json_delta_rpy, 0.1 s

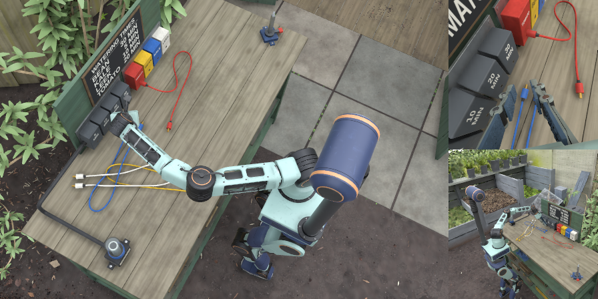R 738 23 127, 31 -51 -80, -82 -56 4, 31. Base. Camera 65 707 1777, 15 -40 -90, -89 -46 6

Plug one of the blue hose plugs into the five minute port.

{"arm": {"position": {"x": 0.1, "y": 11.1, "z": -9.6}, "rotation": {"roll": -1.1, "pitch": -1.3, "yaw": -3.8}}}
